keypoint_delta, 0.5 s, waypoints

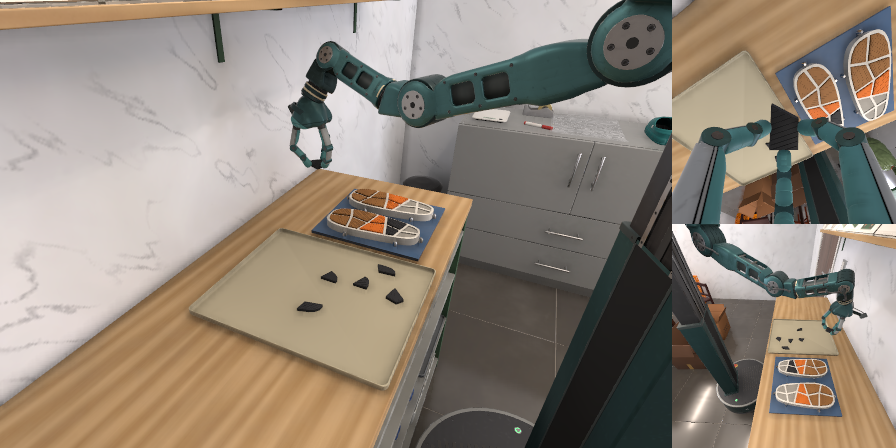R -43 384 958, 13 99 -5, 99 -13 9, 37, tips 0 -26 152, 24 14 152, -23 13 152. Base. Camera 622, 0 51 86, 100 -1 0

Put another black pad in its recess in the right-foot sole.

R616572546517497492479503517t500507498i491494497m509495497 B500500500
